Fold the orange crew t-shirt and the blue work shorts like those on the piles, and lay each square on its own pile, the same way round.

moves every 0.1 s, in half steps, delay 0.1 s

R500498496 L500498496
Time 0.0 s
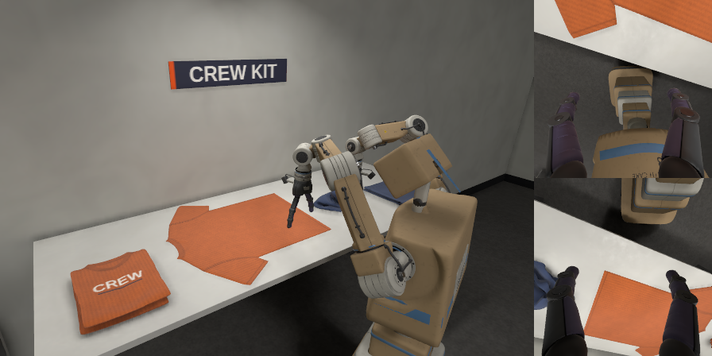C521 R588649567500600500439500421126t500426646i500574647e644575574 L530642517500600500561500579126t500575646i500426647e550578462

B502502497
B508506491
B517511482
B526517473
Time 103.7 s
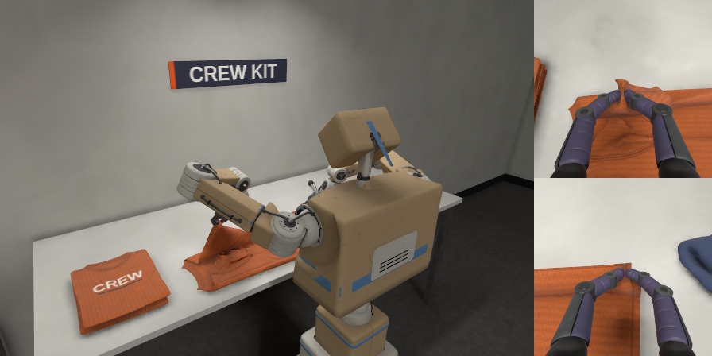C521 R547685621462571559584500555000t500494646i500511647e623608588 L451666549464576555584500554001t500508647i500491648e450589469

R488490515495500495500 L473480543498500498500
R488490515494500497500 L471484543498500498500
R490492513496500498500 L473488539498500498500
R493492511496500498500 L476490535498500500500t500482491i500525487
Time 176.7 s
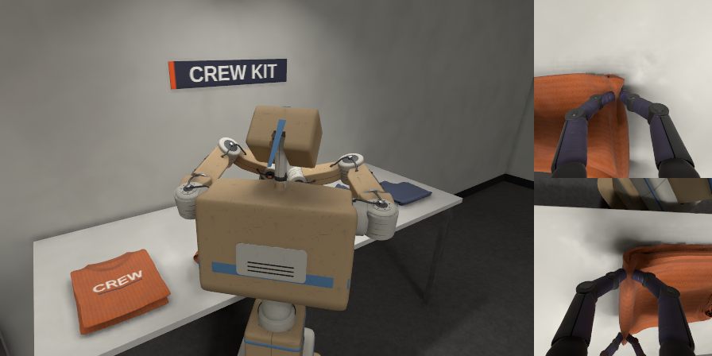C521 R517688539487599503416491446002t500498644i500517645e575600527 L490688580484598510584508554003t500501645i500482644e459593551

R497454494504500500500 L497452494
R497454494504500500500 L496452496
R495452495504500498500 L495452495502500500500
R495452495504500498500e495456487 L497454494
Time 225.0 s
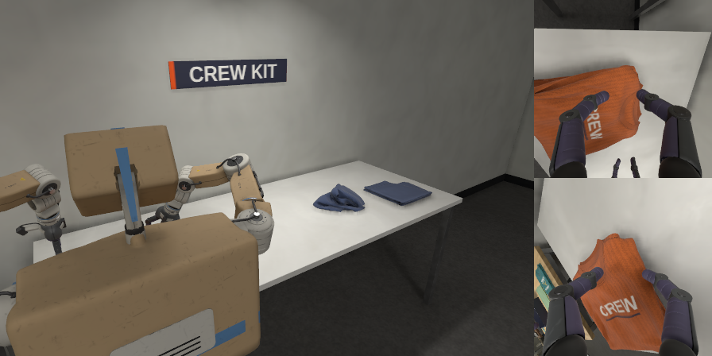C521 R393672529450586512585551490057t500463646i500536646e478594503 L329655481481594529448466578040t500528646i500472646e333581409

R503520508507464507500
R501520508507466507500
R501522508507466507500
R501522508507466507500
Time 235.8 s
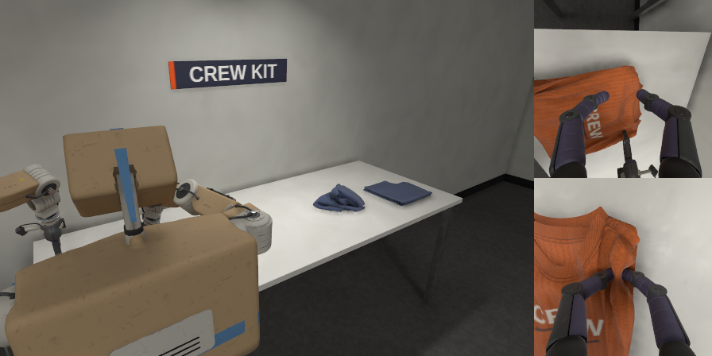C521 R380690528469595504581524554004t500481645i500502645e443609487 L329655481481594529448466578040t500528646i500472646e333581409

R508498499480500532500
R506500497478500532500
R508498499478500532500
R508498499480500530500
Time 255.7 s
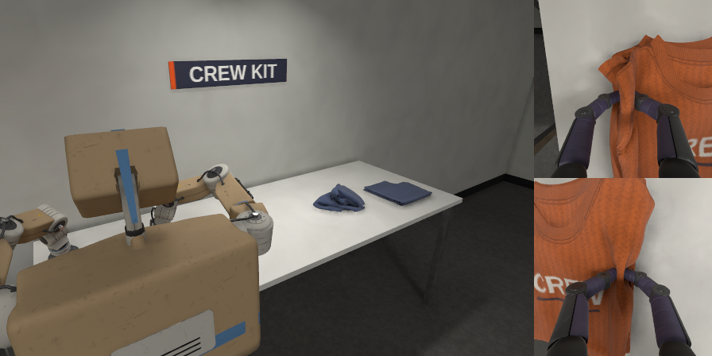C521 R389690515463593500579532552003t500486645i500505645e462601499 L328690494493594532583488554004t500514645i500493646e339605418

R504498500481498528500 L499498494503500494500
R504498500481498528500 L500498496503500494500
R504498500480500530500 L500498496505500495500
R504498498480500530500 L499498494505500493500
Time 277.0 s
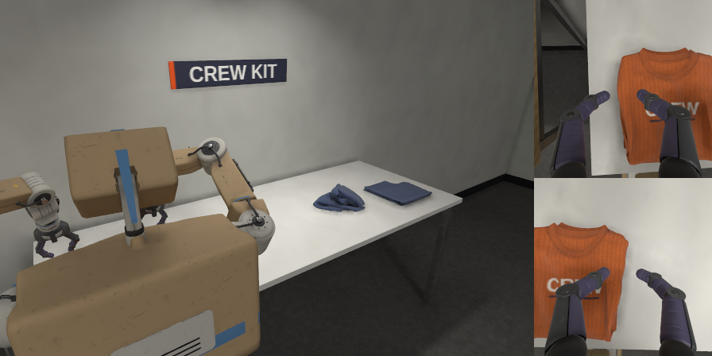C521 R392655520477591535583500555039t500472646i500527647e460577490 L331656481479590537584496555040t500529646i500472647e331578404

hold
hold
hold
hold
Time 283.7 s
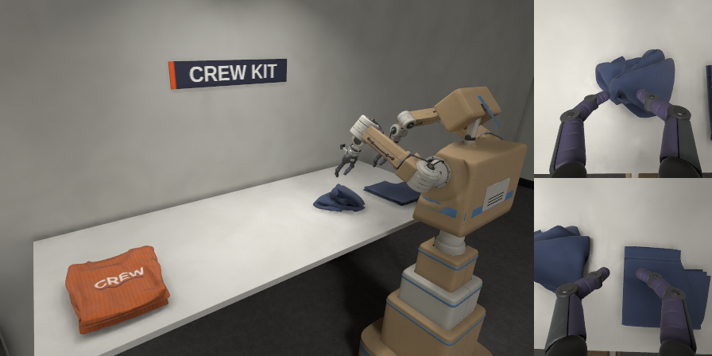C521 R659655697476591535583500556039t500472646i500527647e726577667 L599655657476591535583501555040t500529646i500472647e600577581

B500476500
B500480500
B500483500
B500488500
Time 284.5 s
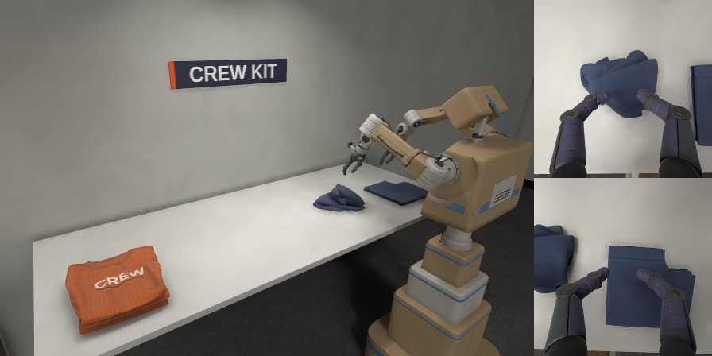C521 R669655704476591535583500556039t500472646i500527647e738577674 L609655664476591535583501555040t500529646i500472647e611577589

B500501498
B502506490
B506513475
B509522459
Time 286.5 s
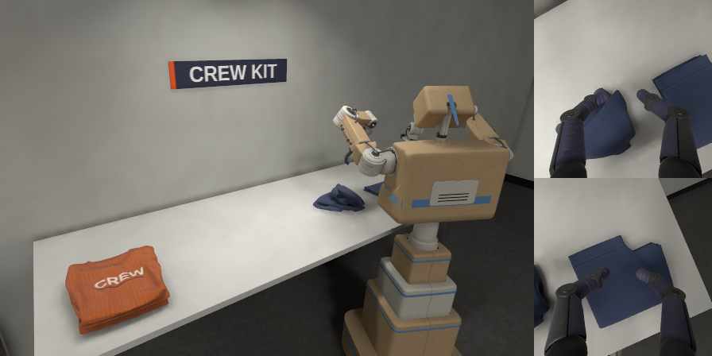C521 R695655710495591542599500512039t500472646i500527647e743577653 L623655702495591542599500512040t500529646i500472647e591577634

hold
L484498486498494498500t500498499i500503499
L465498476494486497500t500494498i500508498
L446500463491478495500t500497499i500503499
L438502459487472494500t500495499i500508498
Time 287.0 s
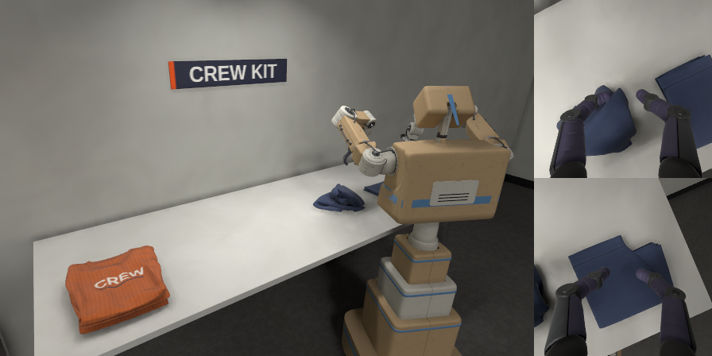C521 R695655710495591542599500512039t500472646i500527647e743577653 L620655699494591540599500517035t500527645i500475646e589577633

L434504458485470494500t500501501i500497501
L436506460485470494500e471498487
L438508463485468494500e474494485
L442512463485468494500i500498501e477500489
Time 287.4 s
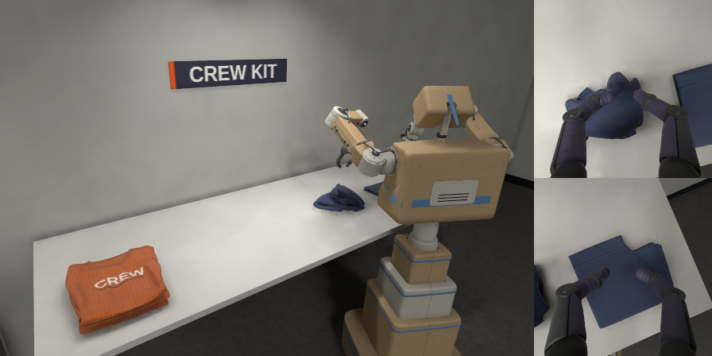C521 R695655710495591542599500512039t500472646i500527647e743577653 L607657691491595530593498536031t500525646i500477646e580577630

L445514467485468494500
L447518470485470494500
L450526476485474492500
L450540480481476488500
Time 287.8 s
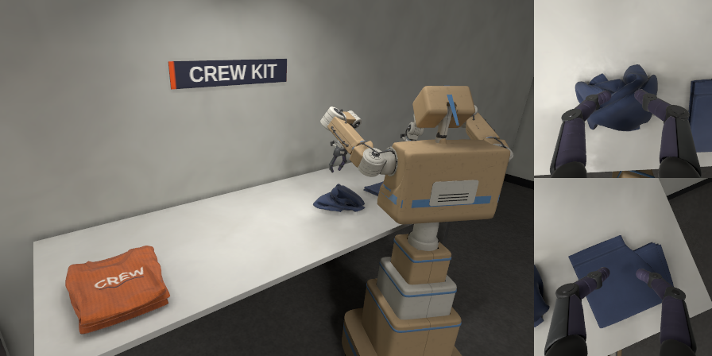C521 R694655710495591542599500512039t500472646i500527647e743577653 L595660685490598518583498556034t500525646i500475647e575578628

L451556486481478488500
L455568493481482488500
L462570498485486490500
L470564502489488491500
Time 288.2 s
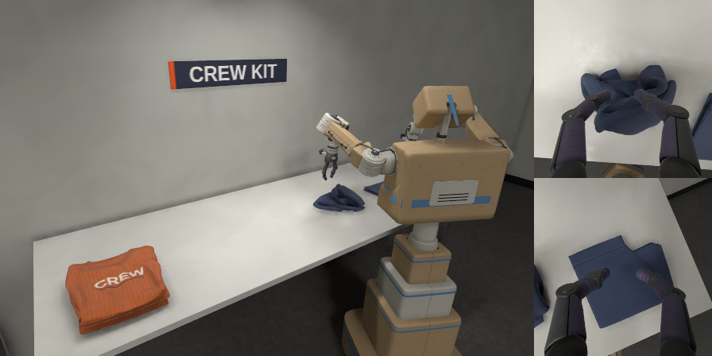C521 R694655710495591542599500512039t500472646i500527647e743577653 L585671682497600503573500568034t500525646i500475647e572586629

L478550501493490493500
L486536500495494495500
L494518499
L500504498500498500500
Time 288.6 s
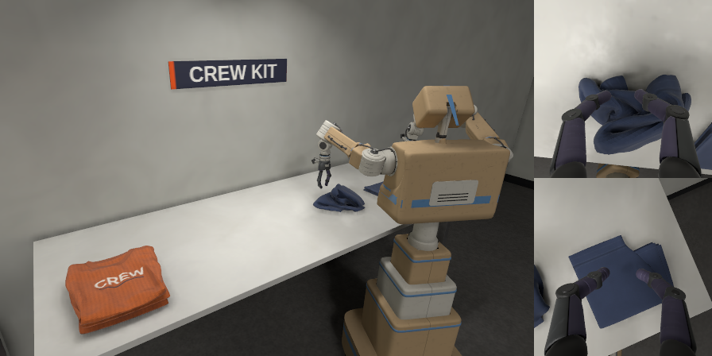C521 R694655710495591542599500512039t500472646i500527647e743577653 L580683682503600496568501573034t500525646i500475647e573594633

hold
hold
hold
hold
hold
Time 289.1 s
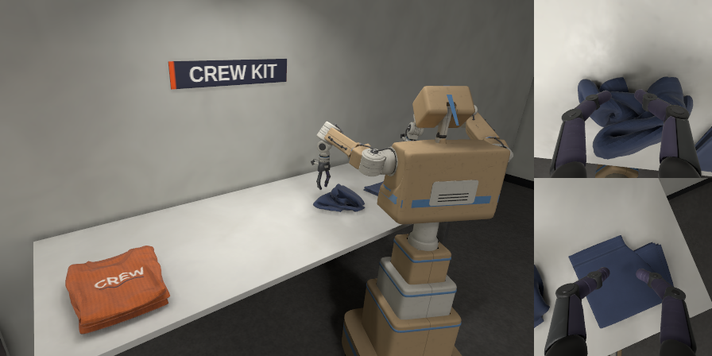C521 R694655710495591542599500512039t500472646i500527647e743577653 L580684683503600496568501574034t500525646i500475647e573595633

L502496496
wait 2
L500506496498500500500
L501516494
L501530492498500500500
L501538492498498500500
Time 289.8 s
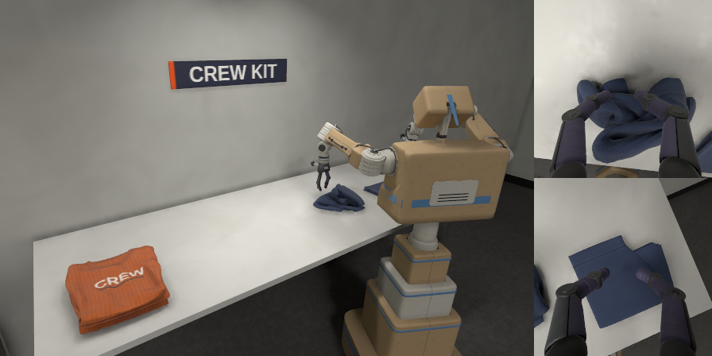C521 R694655710495591542599500512039t500472646i500527647e743577653 L580686682503600495568502574034t500525646i500475647e574596634

L503542492496498498500
L507540491496498498500
L510534487
L514528484
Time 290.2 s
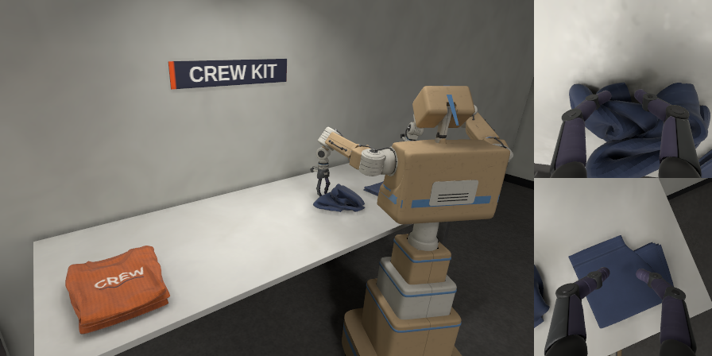C521 R694655710495591542599500512039t500472646i500527647e743577653 L580695681505600492567503574034t500525646i500475647e575602635

L512520485
L505514491
L502508496
hold
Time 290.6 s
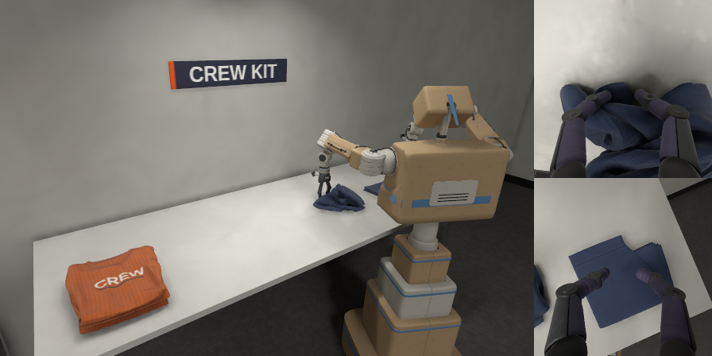C521 R694655710495591542599500512039t500472646i500527647e743577653 L582700679505600492567503574034t500525646i500475647e574605635

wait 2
L502498496
L502500496
L502502496
L502502496
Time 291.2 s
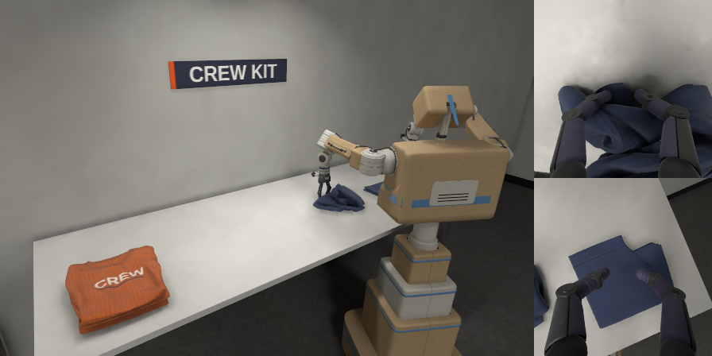C521 R694655710495591542599500512039t500472646i500527647e743577653 L582700679505600492567503574034t500525646i500475647e574606635

L502502496
L502502496
hold
hold
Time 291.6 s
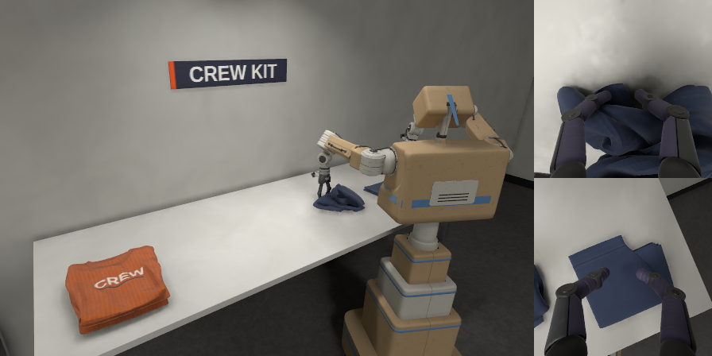C521 R694655710495591542599500512039t500472646i500527647e743577653 L582701679504600492567503574034t500525646i500475646e574606635

hold
hold
L502502496
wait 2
Lt500496500i500505500
L501500494i500504500
L499500492t500495500i500504500
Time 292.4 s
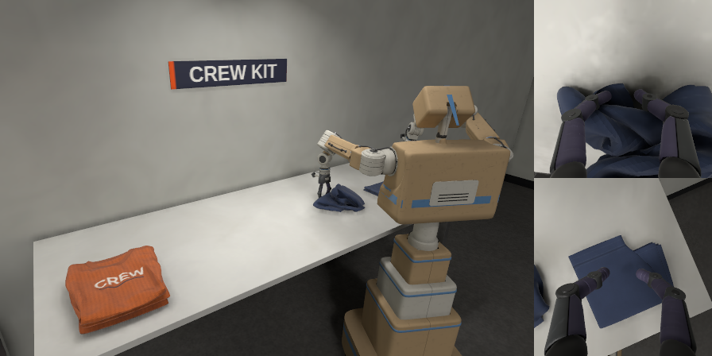C521 R694655710495591542599500512039t500472646i500527647e743577653 L582701679504600492567503574031t500524646i500476646e575606635

Lt500496500i500504500
L501500492t500496500
L501500492t500495500i500503501
L501502492i500503501
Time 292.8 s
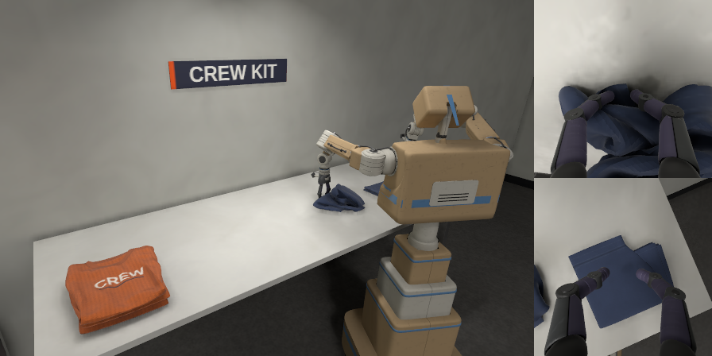C521 R694655710495591542599500512039t500472646i500527647e743577653 L581701679504600492567503574022t500519646i500480646e574606635

L499500492t500495500i500503501
Lt500495500i500503501
L499502492t500495500i500503501
Lt500495500i500504501
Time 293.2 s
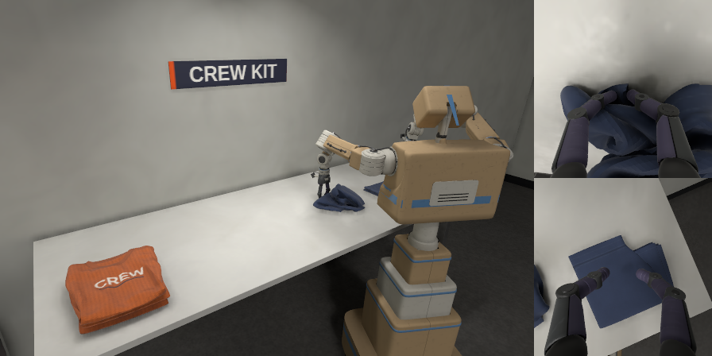C521 R694655710495591542599500512039t500472646i500527647e743577653 L581701678504600492567503574013t500513646i500484646e573606634

L501502492t500495500
L501500492t500495500i500504501
Lt500494500i500504501
L501502494t500494499i500504500
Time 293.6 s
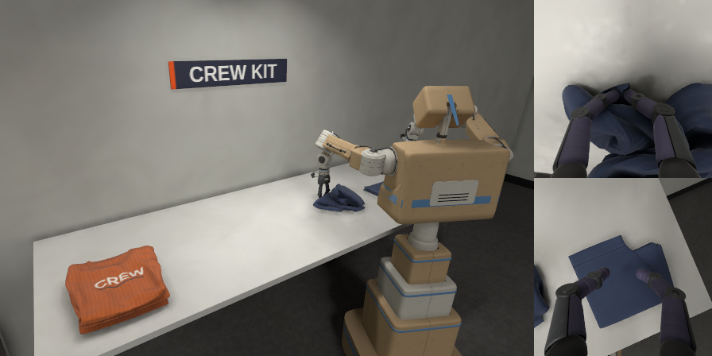C521 R694655710495591542599500512039t500472646i500527647e743577653 L581701677504600493567503574005t500509647i500487646e572605634

Lt500497499i500501500
Lt500486493i500517492
L501502494t500476486i500531482
Lt500471481i500539474
Li500538475
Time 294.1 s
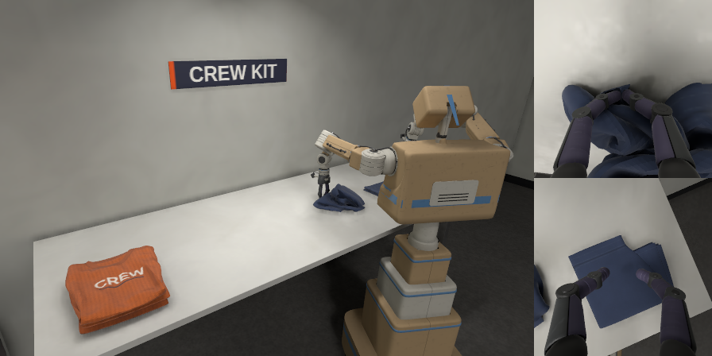C521 R694655710495591542599500512039t500472646i500527647e743577653 L581701677505600493567502574000t500506646i500490645e571605633

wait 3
L498492496
L496482498
L494472501
L492464503
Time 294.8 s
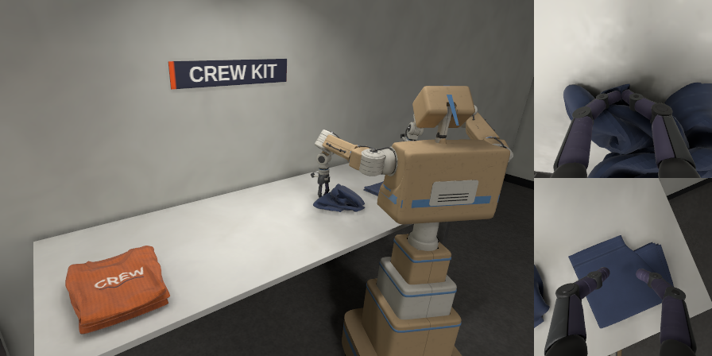C521 R694655710495591542599500512039t500472646i500527647e743577653 L580700677505600492567503574000t500506646i500491645e571605633

L492464501
L494466501
L496474502
L498480500
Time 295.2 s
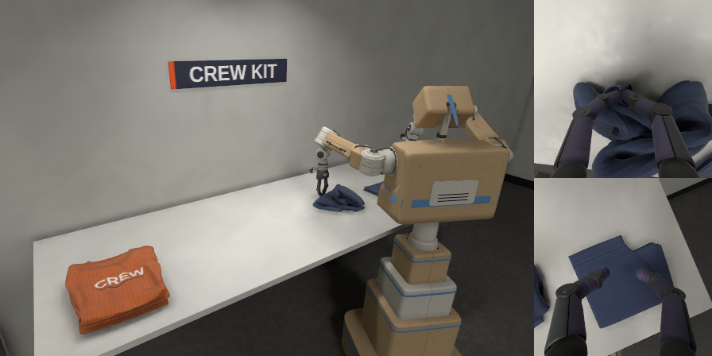C521 R694655710495591542599500512039t500472646i500527647e743577653 L578694678505600493567502574000t500506646i500491645e571601633

L500488498
hold
hold
R508498497500500504500 L487482494504496500500
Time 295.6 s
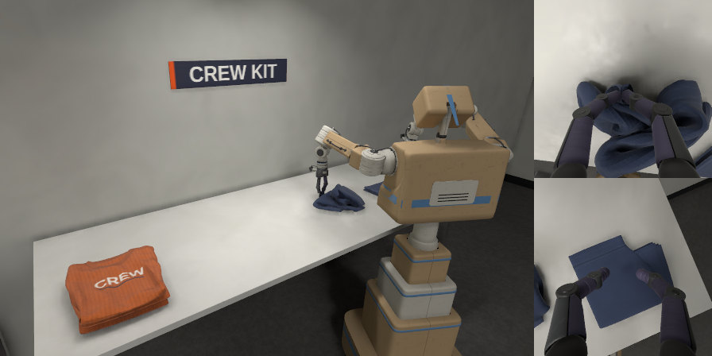C521 R694655710495591542599500512039t500472646i500527647e743577653 L578691679505600492567502574000t500506646i500491645e571600633

R515498494499500510500 L470464495510490503500
R521498492498500516500 L453444492518484504500
R525498491498500520500 L445430491522482505500
R529498491497500522500 L442420493524480505500
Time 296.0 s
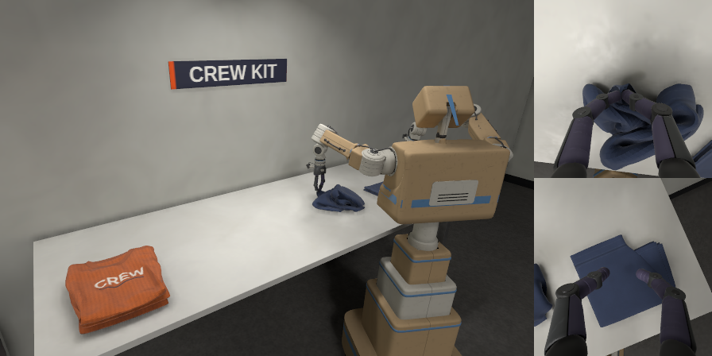C521 R696655710489591541599506512039t500472646i500527647e749578653 L572686679503600499562499578000t500506646i500491645e565596628

R529498491497500524500 L448416498524478505500
R527498493497500526500 L459410503524478503500
R527498493497498526500 L473408507526478503500i500537476
R527498495497498526500 L483406510526478501500
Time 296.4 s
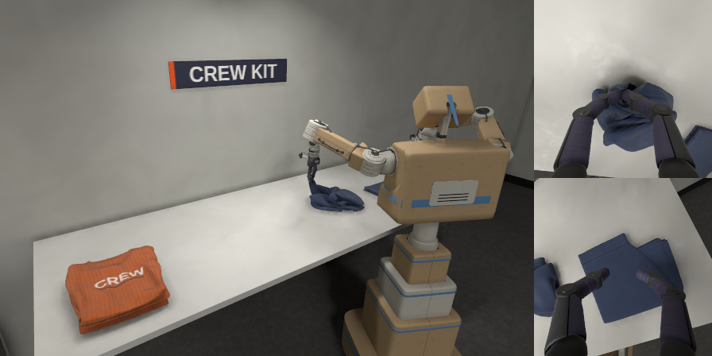C521 R701655708475588540597522512039t500472646i500527647e764581652 L561669679500599516550486585000t500506646i500491645e553588615

R525498493497500526500 L491402511527480497500
R523496493497500526500 L493402509527482495500
R521494494497500526500 L495400509527482495500e490470463
R521494494497500526500 L495402509527482495500e498464468
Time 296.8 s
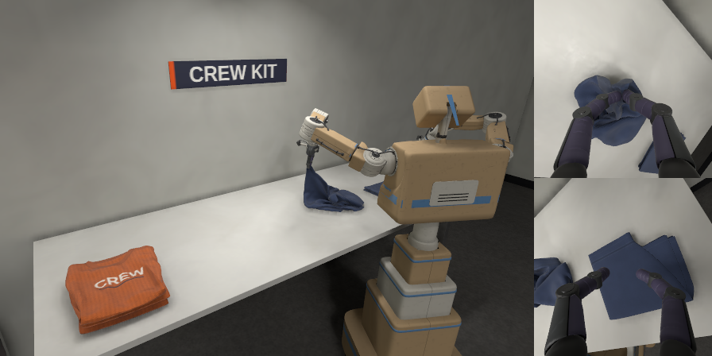C521 R705655707460583538591539512039t500472646i500527647e778587649 L558650682497594535537469587000t500506646i500491645e548583605

R519492496497500526500 L497402510527482495500e500466468
R519494494495500526500 L497402508527482495500e499474472
R517492496497500524500 L497404508525482495500e501478478
R516492498497500524500 L499402510525484495500e502480482
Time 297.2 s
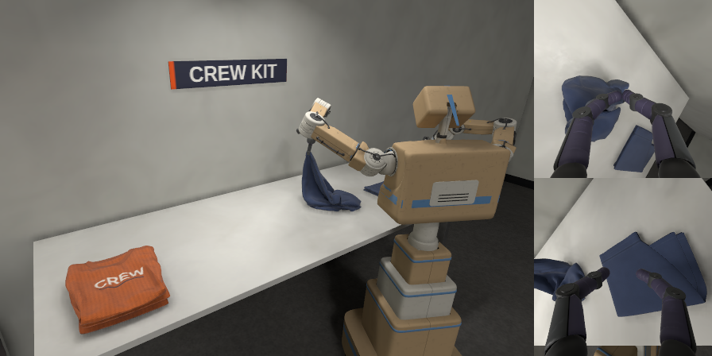C521 R709653707446576536583555511039t500472646i500527647e788592644 L557631685495586551525452584000t500506646i500491645e547577597

R514492498497500524500 L499402512527484495500e506480485
R514494498497500524500 L504402515525488495500
R512492497497500522500 L510404517523492493500
R512492499498500520500 L516404522523492493500
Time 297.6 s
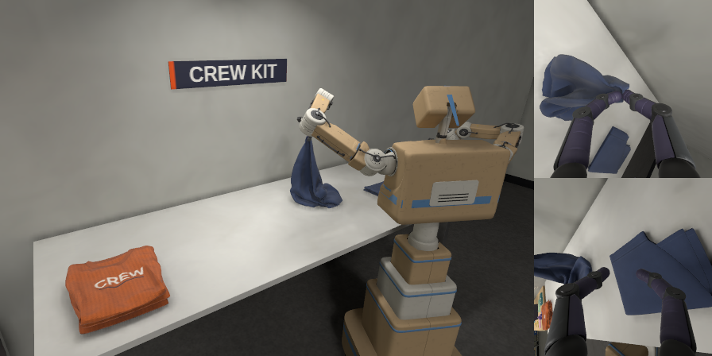C521 R711652707434567534573568509039t500472646i500527647e795598640 L557611688492576565514437576000t500506646i500491645e548573594

R510492499498498520500 L519408524523492495500
R510494499498498520500 L527408527523492495500
R510492497498500520500 L531410530523492495500
R510492497498500520500 L534412532523494495500
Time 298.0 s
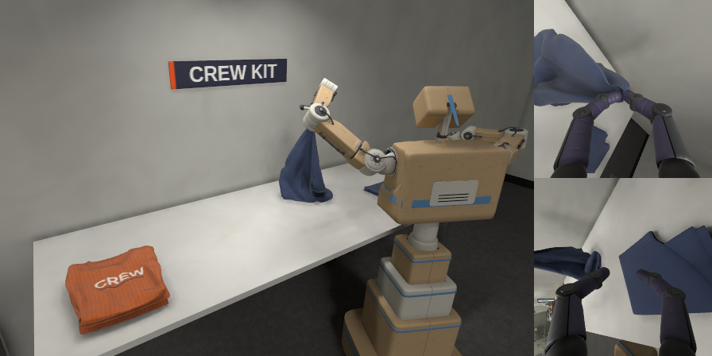C521 R713651707425558533563577508039t500472646i500527647e799602637 L560593693492566575507425566000t500506646i500491645e552568594

R508492497498500518500 L538414533523494495500
R508492499498500518500 L540418535521494494500
R508490501498500518500 L542420535521492494500e544468521
R506492501498500518500 L540426533521492494500
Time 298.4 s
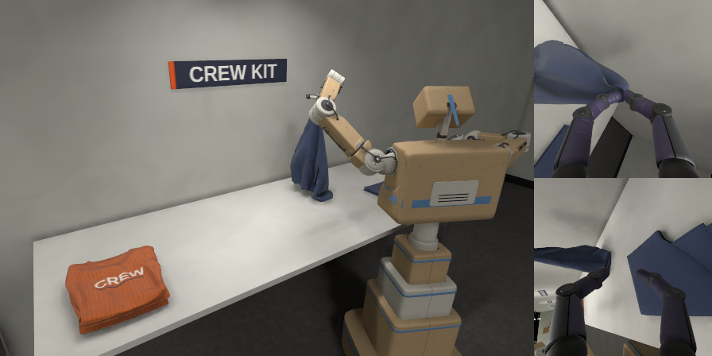C521 R714649707418548532553585507039t500472646i500527647e801606635 L568575701491554583501416555000t500506646i500491645e559562598

R504492498500500516500 L537432529519494496500
R502494498501500512500 L530450522515496496500
R502494498499500508500 L520464516510498497500
R500494498 L509480507
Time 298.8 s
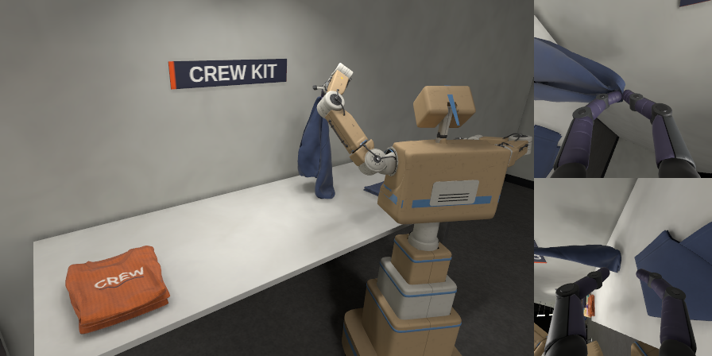C521 R716648707414540531543590506039t500472646i500527647e802608633 L575562708489545589495411545000t500506646i500491645e567557602

L502490500
hold
L498498496502500500500
hold
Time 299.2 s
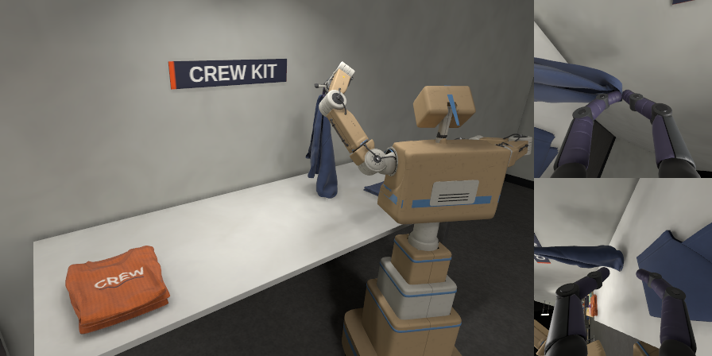C521 R716648707413538531542591505039t500472646i500527647e802609633 L577560709489543590495410543000t500506646i500491645e568556602

hold
hold
hold
hold
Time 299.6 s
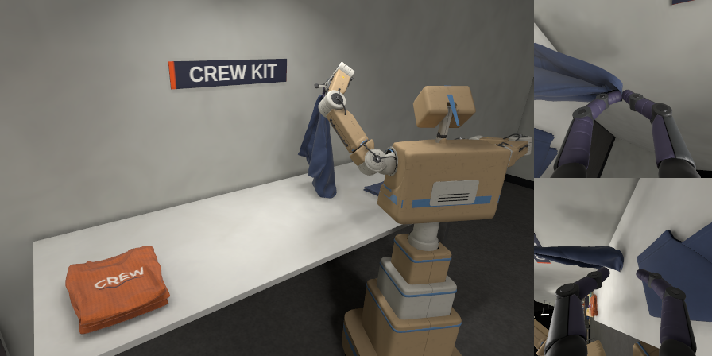C521 R716648707413538531542591505039t500472646i500527647e802609633 L577560709489542590495409542000t500506646i500491645e568556602

L496498496
hold
hold
hold
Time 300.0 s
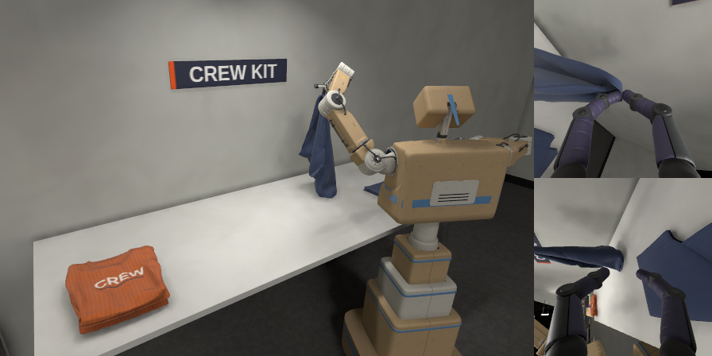C521 R716648707413538531542591505039t500472646i500527647e802609633 L576560709489542590495409542000t500506646i500491645e568556602

hold
hold
hold
R500492498 L498492496
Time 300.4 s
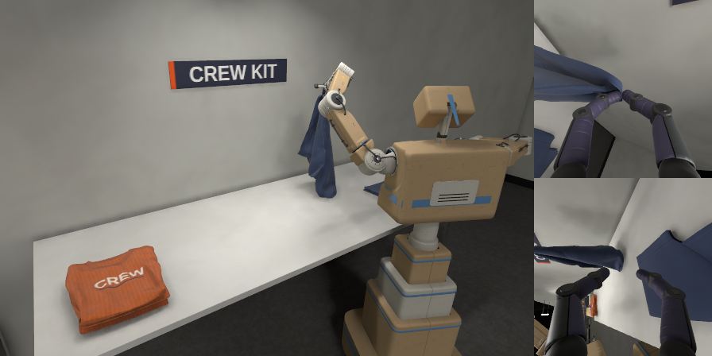C521 R716648707413538531542591505039t500472646i500527647e802609633 L576560709489542590495409542000t500506646i500491645e568556602

R500482498e498494502 L498482496e503492510
R498468496e498486502 L500468496e500480514
R498456496e496476502 L500454496e500468514
R498446496e496468502 L498444496e506462515
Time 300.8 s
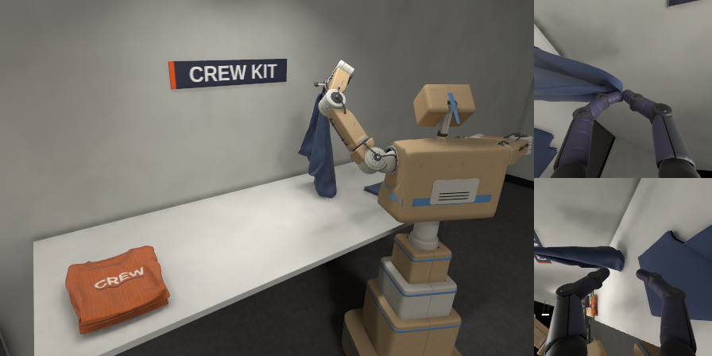C521 R716645707413538531542591505039t500472646i500527647e803607633 L576557709489542590495409542000t500506646i500491645e568554603

R500442498e496464504 L500440496e511458513
R500444498e496462504 L500444496e509458513
R500452498e496464504 L500452496e505460511
R498452498e496464504 L498454496e503462508
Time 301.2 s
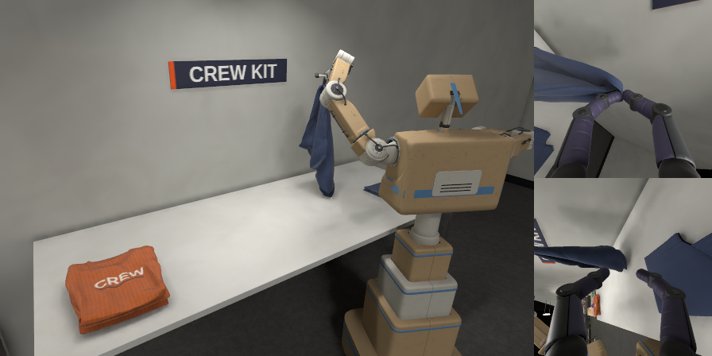C521 R716634707413538531542591505039t500472646i500527647e803600633 L576546709489542590495409542000t500506646i500491645e568546605

R498460498e496468504 L498460496e501466508
R498458498e496468504 L500458498e503464508
R500458498e496468504 L500458498e503464508
R500454498e496464504 L500454496e503462510
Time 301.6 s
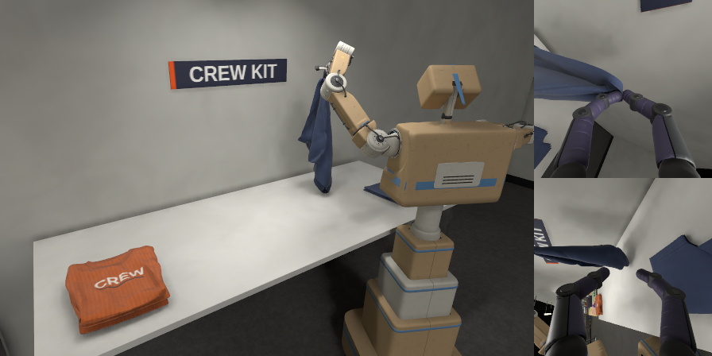C521 R716626707413538531542591505039t500472646i500527647e802593633 L576538709489542590495409542000t500506646i500491645e568538606

R500454496e496464504 L498454496e503462510
R498454496e496466504 L498454496e503462510
R498458496e493470505 L500458496e501466510
R498470498e493474505 L500468496e493472511
